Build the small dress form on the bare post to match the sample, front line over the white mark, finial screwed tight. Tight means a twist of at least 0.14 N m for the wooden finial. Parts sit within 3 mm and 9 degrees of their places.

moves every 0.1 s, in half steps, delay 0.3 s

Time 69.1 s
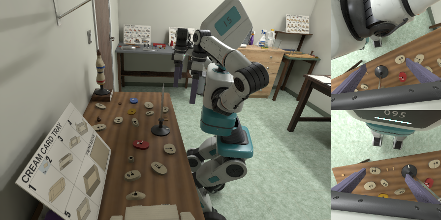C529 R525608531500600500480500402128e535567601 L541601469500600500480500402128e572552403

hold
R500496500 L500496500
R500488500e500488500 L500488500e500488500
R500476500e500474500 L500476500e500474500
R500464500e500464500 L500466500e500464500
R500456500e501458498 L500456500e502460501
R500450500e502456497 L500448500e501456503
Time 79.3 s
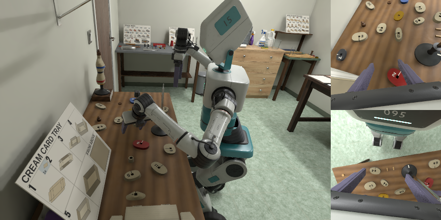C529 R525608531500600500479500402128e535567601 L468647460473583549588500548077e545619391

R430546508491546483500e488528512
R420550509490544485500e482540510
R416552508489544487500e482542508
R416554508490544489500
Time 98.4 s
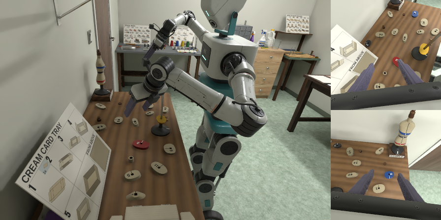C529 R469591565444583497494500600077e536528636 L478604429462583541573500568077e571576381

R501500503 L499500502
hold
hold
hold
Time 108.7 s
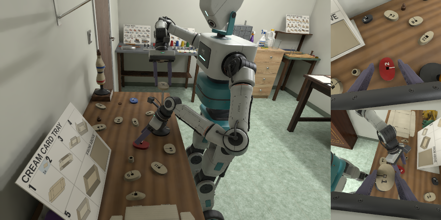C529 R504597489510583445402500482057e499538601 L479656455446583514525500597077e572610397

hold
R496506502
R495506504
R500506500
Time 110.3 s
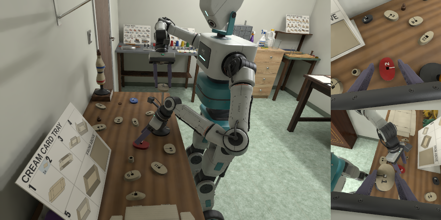C529 R504600489510583445402500482057e499539601 L479655455446583514525500597077e572610397

R500516500 L500510500
R500534500 L500522500500498500500
R500552500 L500530500
R500566500 L502532501
R500570500 L500526500
R500570500e493524489 L500520500
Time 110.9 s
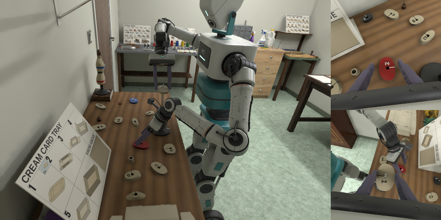C529 R504603489510583445402500482057e499541601 L479658455446583514525500597077e573610397

R500572500 L500516500
R500570500 L500510500500500500460
R500570500 L500504500500500500460
R500570500 L500500500500500500460
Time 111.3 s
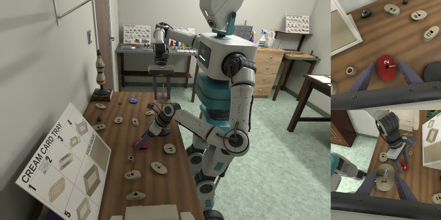C529 R504616489511583445402500482057e497547600 L479663455446583514524500597077e574612399

R500560500
R500546500 L500498500500500500460
R500534500 L500500500500500500490
R500528500 L500500500500500500490
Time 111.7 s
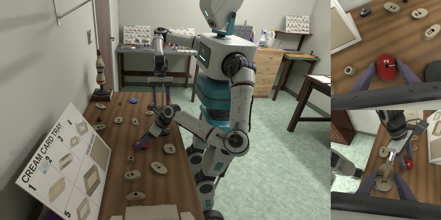C529 R504632489510583445402500482057e495555598 L479665455446583514524500597071e574612399

R499520502 L500500500500500500490
R499514502e499500497
R500508500
R500504500500500500519
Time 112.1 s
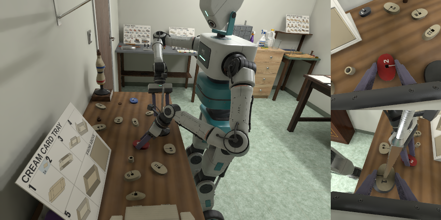C529 R504642489510583445402500482057e494560596 L479665455446583514524500597057e574612399

hold
R500502500
hold
hold
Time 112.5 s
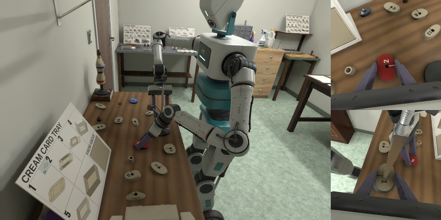C529 R504645489510583445402500482057e494560596 L479665455446583514524500597057e574612399

hold
hold
hold
R495486525 L502474501500504500500
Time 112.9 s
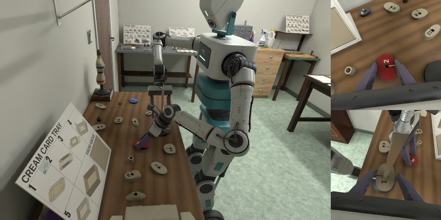C529 R504645489510583445402500482076e494561596 L479665455446583514524500597057e574612399

R486472547500504500500 L503444502500510500500
R461464554496522500500 L508420507500520500500
R433464546491540499500 L515410514500530500500
R410474523489548498500 L525406517500538500500
R393484500490548501500e506504510 L532404521500540500500
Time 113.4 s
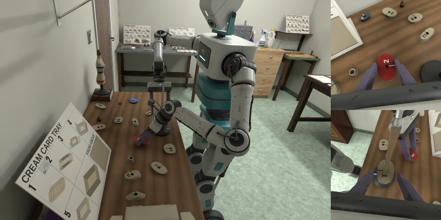C529 R503642494509583445401500483076e496559601 L480659455446583516528500596057e573610397

R387494487492544502500e494504490 L537406524501540498500
R387498482492542502500e490516478 L539408525501540498500
R388506485495538501500e486522473 L539408525500540500500
R389514488498536503500e485522466 L539408525500540500500
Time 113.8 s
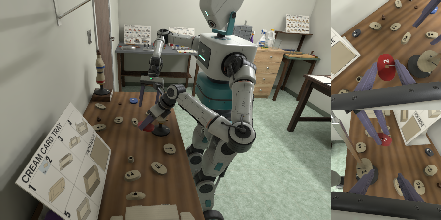C529 R484636500490579439401500516076e500558611 L485639459451583528551501586057e571599389

R390520486498534503500e482522452 L540406523501540498500
R392524482499532502500 L540408523501540498500
R393526476499532502500 L540408523501540498500
R396524468497534505500 L539408525501540498500
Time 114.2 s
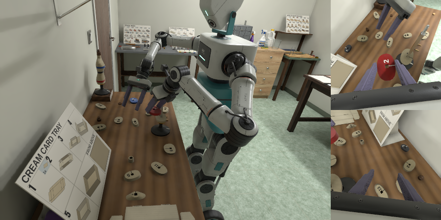C529 R457638497470576442412500547076e498561605 L495616465464583542577501564057e568589386

R400528464496536507500 L535422528501540498500
R403528464494538506500e494540413 L528438528500538500500
R417538467493538508500e499540411 L515462525500532500500
R435544473495536509500e508548419 L506482522501522498500
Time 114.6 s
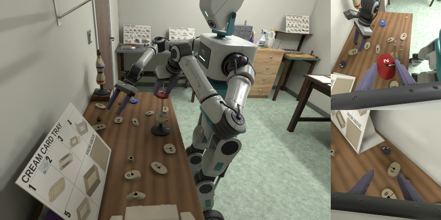C529 R437642493458575449423500564076e494568592 L502598469476583550591500542057e558585387

R460542485498528508500 L502494513501512498500
R481532493499520506500
R494520499
L500500500
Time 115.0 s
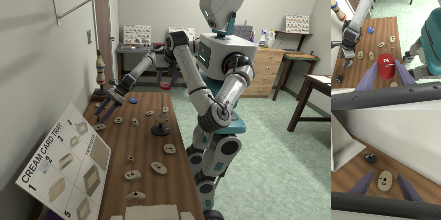C529 R417651486441571461446501584076e493577574 L506589475490583555598500519057e547582392

R500502500500502500500
hold
L500500500
L500500504
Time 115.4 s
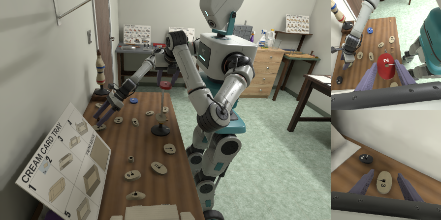C529 R416655485437569465451500587076e495581569 L507589475490583555598500518057e546582392

L497500517
L493500531
L491498546502502501500
L491496555
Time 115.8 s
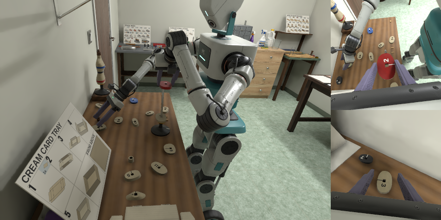C529 R416655485437569466452500588076e495582569 L506589476490583555598500518057e546583392

L493498551500502500500
L493500543
L495504527
L496508514502500501500
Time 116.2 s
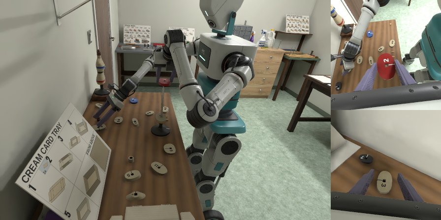C529 R416655485437569466452500588076e495582569 L505588486491583555599500517057e538583398

L499512506
L501518503
L500524500
L500528500
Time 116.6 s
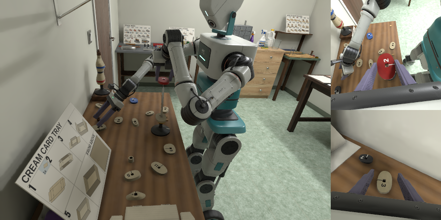C529 R416655485437569466452500588076e495582569 L504590491491583555599500516057e533583402

L501524498
L501518498
L500514500
L500512500
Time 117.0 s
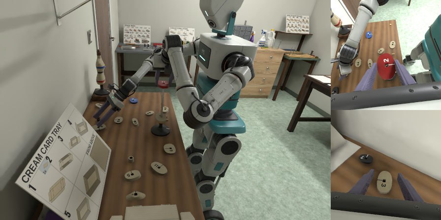C529 R416655485437569466452500588076e495582569 L504595491491583555599500516057e535586401

hold
hold
hold
R502510501 L500516500
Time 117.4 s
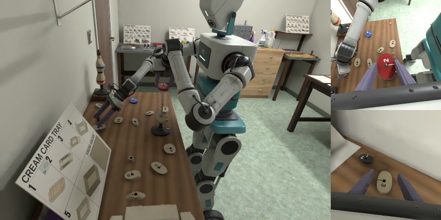C529 R416655485437569466452500588076e495582569 L504598491491583555599500516057e537588400

R502522504 L500534500
R502532504 L501550498
R503532502 L501560498
R502528501 L501566498
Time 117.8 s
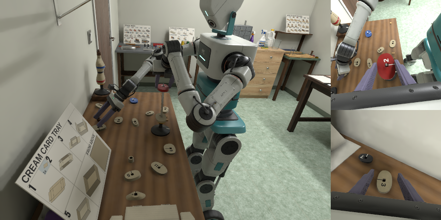C529 R416656486437569466452500588076e495582569 L504600491491583555599500517057e538588400

R500520500 L501568498
R500516500 L501568498
R500508500500500500460 L501566498
R500504500500500500460 L501566498
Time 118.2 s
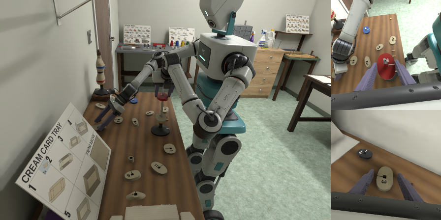C529 R416662486437569466452500588076e496586567 L504612491491583556599500516057e544594399

R500500500500500500460 L501566498
R500500500500500500460 L501556498e520524505
R500500500500500500490 L501544498
R500500500500500500490 L501534498
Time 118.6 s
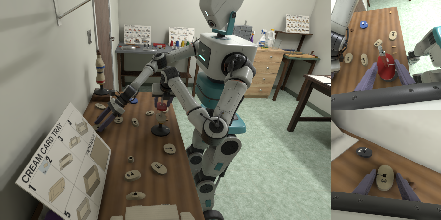C529 R416664486437569466452500588057e497587567 L504628491490583556599500517057e551600398

R500498500500500500490 L501528498
L501520498
R500500500 L500514500
L501510498
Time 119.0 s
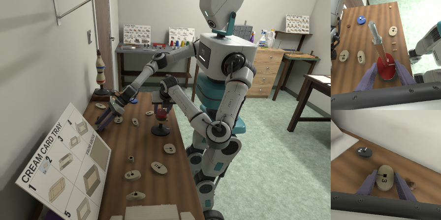C529 R416664486437569466452500588055e497587567 L504637491490583556599500517057e555604398

L500506500500500500520
hold
hold
hold
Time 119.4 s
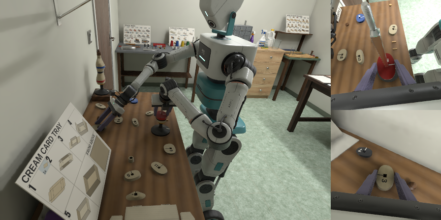C529 R416664486437569466452500588055e497587567 L504640491491583556599500516057e556605398

hold
hold
hold
hold
hold
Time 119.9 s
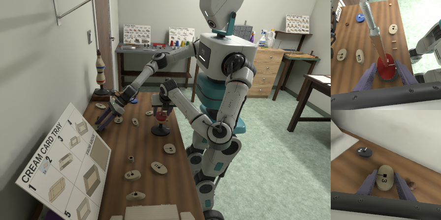C529 R416664486437569466452500588055e497587567 L504640491491583555599500517073e557605398

hold
R503470499500496500500 L504486474
R509438501500488500500 L507472449498498499500
R526418506500476500500e478436564 L505472433497478498500
R549414511500466500500 L495478425497458498500
R569418517501464498500 L484490416497450498500
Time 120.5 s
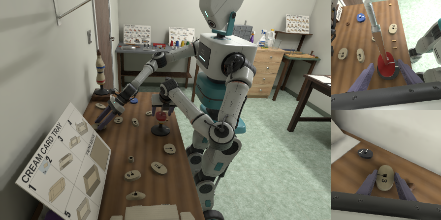C529 R417660486437569464450500587055e496586568 L504638487490583555599500517077e558604397

R580424522501466498500 L475502413495446497500
R585432525499466497500 L467512411495446497500
R589434527499468497500e512436574 L462518410495446497489
R590436525501468498500 L462522408495446497500
